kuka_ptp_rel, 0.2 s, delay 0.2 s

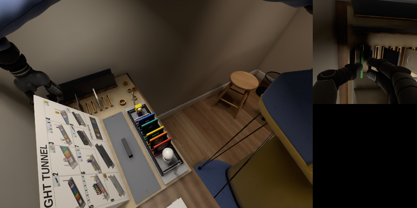R joints 100 28 -128 60 -67 24 -78, 962 -389 139, -6 -1 -100, -93 -37 6, 9, tips 0 -16 177, 15 15 178, -15 15 178. Torso joints 834. Base. Camera 549 94 663, -9 -62 -78, -99 13 1

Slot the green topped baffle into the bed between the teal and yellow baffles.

PTP_REL {A1 -0.04, A2 -0.08, A3 -0.03, A4 -0.13, A5 -0.01, A6 0.06, A7 -0.04}
GRIP(8.4)
